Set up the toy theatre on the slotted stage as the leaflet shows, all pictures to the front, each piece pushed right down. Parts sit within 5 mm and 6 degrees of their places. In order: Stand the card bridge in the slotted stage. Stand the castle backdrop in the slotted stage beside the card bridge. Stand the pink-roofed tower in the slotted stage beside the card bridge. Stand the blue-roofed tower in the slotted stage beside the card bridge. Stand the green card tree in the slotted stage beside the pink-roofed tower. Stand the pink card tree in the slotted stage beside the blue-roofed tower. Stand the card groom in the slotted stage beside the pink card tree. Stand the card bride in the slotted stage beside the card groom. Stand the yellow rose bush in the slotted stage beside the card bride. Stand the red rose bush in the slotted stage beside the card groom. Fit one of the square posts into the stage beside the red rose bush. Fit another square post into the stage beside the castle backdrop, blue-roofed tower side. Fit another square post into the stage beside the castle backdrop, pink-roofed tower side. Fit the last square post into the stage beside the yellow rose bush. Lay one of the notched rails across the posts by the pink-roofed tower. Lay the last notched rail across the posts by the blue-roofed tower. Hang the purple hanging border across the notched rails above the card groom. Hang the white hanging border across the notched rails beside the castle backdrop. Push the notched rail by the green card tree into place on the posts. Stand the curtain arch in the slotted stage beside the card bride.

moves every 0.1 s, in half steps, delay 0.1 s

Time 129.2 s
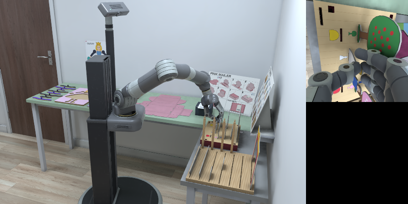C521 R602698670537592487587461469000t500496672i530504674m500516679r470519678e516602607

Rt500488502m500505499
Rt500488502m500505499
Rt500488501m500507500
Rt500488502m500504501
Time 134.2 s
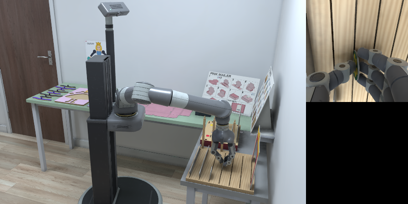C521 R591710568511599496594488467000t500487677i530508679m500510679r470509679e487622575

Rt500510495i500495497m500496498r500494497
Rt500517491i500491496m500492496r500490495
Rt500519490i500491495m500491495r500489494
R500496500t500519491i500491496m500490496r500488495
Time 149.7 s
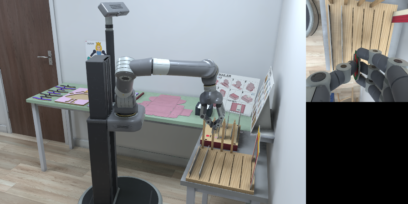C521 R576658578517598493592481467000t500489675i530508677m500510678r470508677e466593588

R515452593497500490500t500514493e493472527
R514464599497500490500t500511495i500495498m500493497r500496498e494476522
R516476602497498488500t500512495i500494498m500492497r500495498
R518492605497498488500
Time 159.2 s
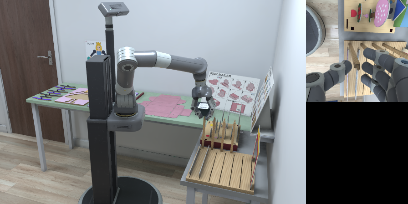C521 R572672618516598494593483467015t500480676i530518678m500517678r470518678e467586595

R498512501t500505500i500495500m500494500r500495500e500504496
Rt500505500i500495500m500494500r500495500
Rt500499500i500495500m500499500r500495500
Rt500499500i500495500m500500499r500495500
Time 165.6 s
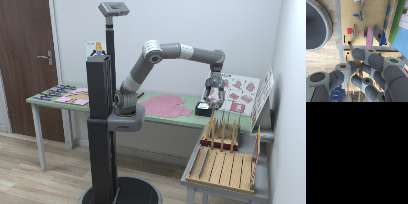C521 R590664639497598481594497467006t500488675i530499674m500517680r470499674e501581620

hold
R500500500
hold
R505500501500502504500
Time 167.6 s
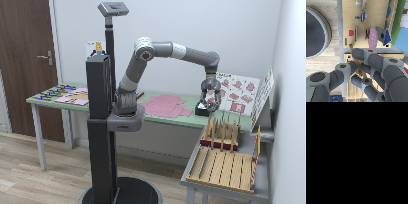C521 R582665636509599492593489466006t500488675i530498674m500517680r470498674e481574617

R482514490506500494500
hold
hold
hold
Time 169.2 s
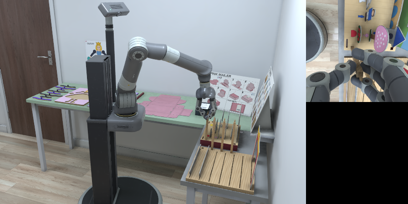C521 R579676635513599496594486468006t500487676i530498674m500516680r470498674e479576614

Rt500494499m500502499
Rt500493498m500505499
Rt500493498
Rt500493498m500506499
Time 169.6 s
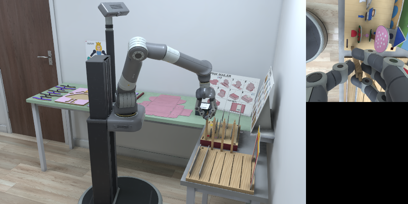C521 R579676635513599496594486468015t500482674i530498674m500519679r470498674e479576614

Rt500490501m500507500
Rt500493502m500507500
Rm500505500
Rt500499501m500503500
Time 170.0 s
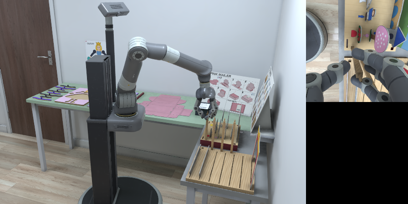C521 R579676635513599496594486468030t500473675i530498674m500527678r470498674e480576614

hold
hold
R500480500i500526504m500497500r500525504
R500458500e489492509
R500436500e485488514
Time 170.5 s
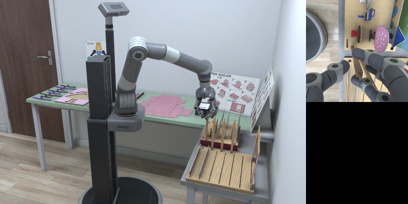C521 R579673635513599496594486468030t500473676i530510676m500527678r470510676e478575615

R500426500i500509501r500510501e483486519
R501438497e487488517
R501458495e494494510
R507482473e500502496
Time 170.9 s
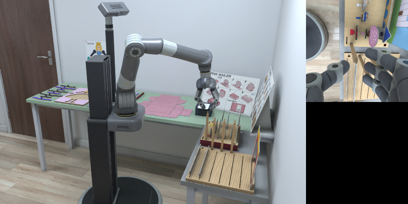C521 R579659634513599496594486468029t500473676i530524678m500525678r470525678e475572618

R515498450499502498500e504510484
R519506429498502497500e502514476
R521506421497502495500e500516472
R517508434497502495500
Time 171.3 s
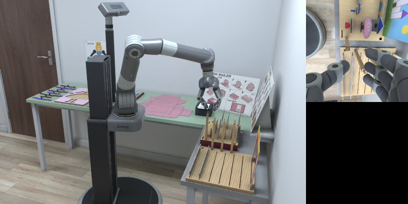C521 R583658620516599495593483467029t500473676i530524678m500525678r470525678e475575613

R511510456
R505518481499500498500
R502526496
R500518500
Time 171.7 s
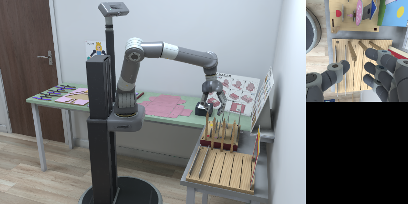C521 R585661614517598494593482467029t500473676i530524678m500525678r470525678e476577610

hold
R498500501
hold
hold
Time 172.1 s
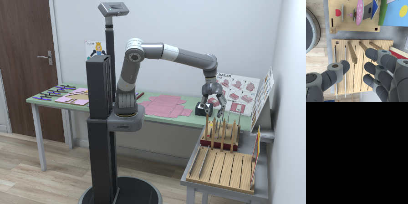C521 R585663614517598494593482467029t500473676i530524678m500525678r470525678e476577610

hold
Re501508486
Re500522465
Re501532455
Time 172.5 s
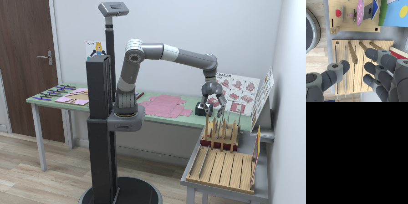C521 R585663614517598494593482467029t500473676i530524678m500525678r470525678e476579607

Re502536452
Re505536453
Re506538455
Re508542458
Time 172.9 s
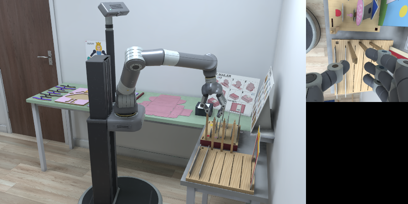C521 R585663614517598494593482467029t500473676i530524678m500525678r470525678e477587596

Re511544459
Re512544461
Re514544464
Re515546466
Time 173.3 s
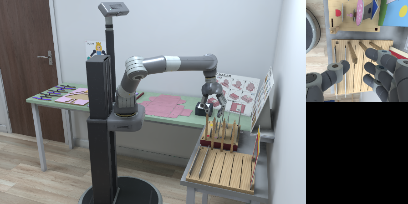C521 R585663614517598494593482467029t500473676i530524678m500525678r470525678e479597588

Re516548468
Re516548472
Re518546475
Re517542478
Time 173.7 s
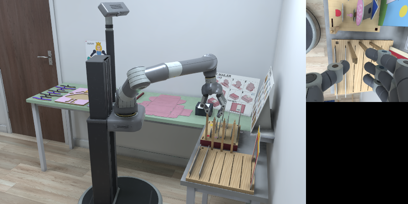C521 R585663614517598494592482467029t500473676i530524678m500525678r470525678e482608581

hold
hold
hold
hold
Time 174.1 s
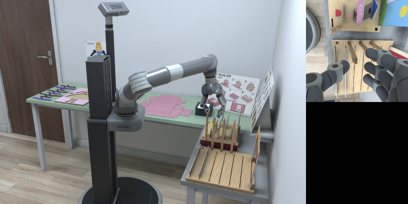C521 R585663614517598494593482467029t500473676i530524678m500525678r470525678e483611579

hold
R500512500t500505500i500495500m500494500r500495500
R500524500
R500536500i500495500m500494500r500495500e503524489
R498540501t500504500i500495500m500494500r500495500e504528486
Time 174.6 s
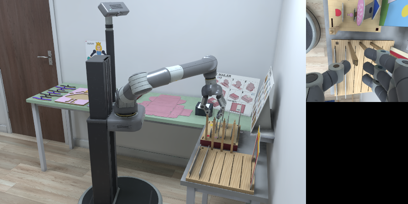C521 R585668614517598494593482467019t500477676i530520678m500520678r470521678e484614578

R501536502t500504500i500495500m500494500r500495500
R500524500500498500500t500504500i500495500m500494500r500495500
R498514501t500504500i500495500m500494500r500495500
Rt500504501i500495500m500497500r500495500
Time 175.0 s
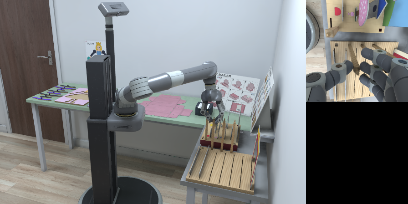C521 R585674614517598494593482468010t500481676i530514678m500514679r470515678e484617576

Rt500499500i500495500m500499499r500495500
Ri500495500r500495500
Rt500513496i500505499m500492496r500495500
Rt500516495i500505499m500488495
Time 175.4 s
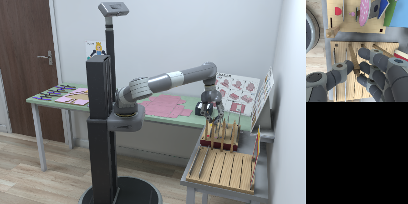C521 R585674614517598494593482468009t500482676i530510678m500514678r470509678e484617576

hold
Ri500506500
Ri500506500
Ri500507500m500486494
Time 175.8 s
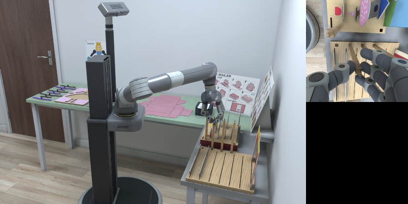C521 R585674614517598494593482468007t500486675i530517677m500516679r470507678e484617576

Ri500508500
hold
hold
hold
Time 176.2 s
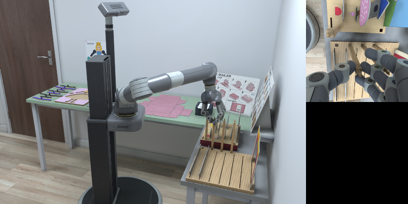C521 R585674614517598494593482468007t500486675i530525677m500516679r470507678e484617576

R500480500
R500456500
R501430502e499464519
R502410503e502456527
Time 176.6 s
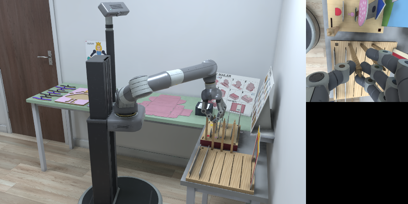C521 R585667614517598494593482468007t500486675i530526677m500516679r470507678e484612579

R507400512e508446537
R513398522497500499500e515442545
R525402531495500499500e526442552
R536412534491500496500e534448559
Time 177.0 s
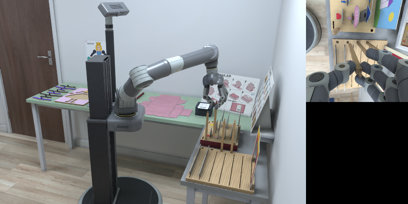C521 R587645617518598493593481468007t500486675i530526677m500516679r470507678e487600588

R551422523487500494500e538454561
R560428511483500491500e542460564
R562436499482498490500e539466558
R556444493482498490500e532474551
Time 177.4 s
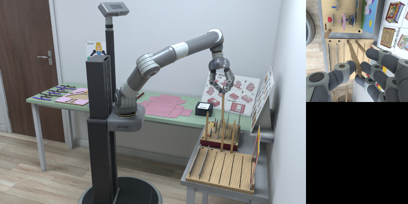C521 R601626621523596482592472471007t500486675i530526677m500516679r470507678e496590602

R542460496486500492500e526484536
R529482502490500494500
R520516507493500495500
R518548510495500496500
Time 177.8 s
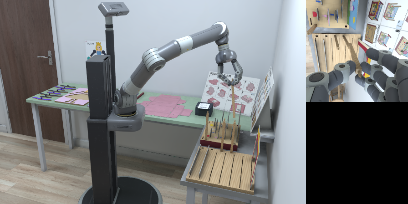C521 R608621621527593475590467474007t500486675i530526677m500516679r470507678e501589608

R520576518494498497500
R521592527494498497500e523538475
R516600532495500496500e526544473
R512602532496500498500e524542477
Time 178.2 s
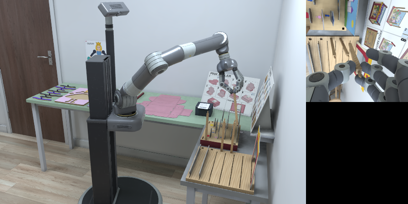C521 R612638626529591471590463476007t500486675i530526677m500516679r470507678e505596603

R507598528e523538480
R504590523499498498500e520538479
R503570512e513532483
R500546504e507522489
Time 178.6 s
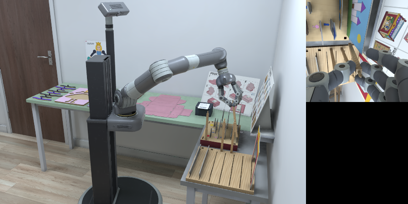C521 R614660631530590469589462477007t500486675i530526677m500516679r470507678e510604599

R498522501e503510494
Re501502497
hold
hold
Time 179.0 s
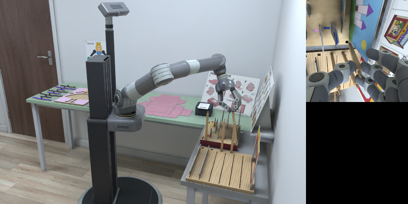C521 R614664631531590469589462477007t500486675i530526677m500516679r470507678e510605598

R499510505498502501500
R496518509494502501500
R498516508
R499510505
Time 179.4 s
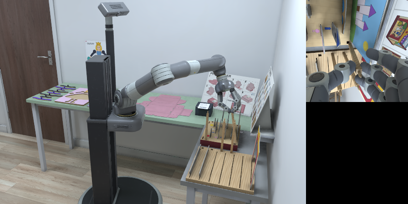C521 R613667633530589466589462477007t500486675i530526677m500516679r470507678e511605600

R497508506
R494506510
R494504510
R495502507501500502500
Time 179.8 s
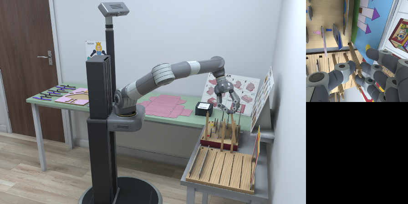C521 R612668635530589466589462477007t500486675i530526677m500516679r470507678e512605600

R502500496506500503500
R509496481512502505500e502518487
R516494465518504508500e504524484
R521494460522502510500e505524485
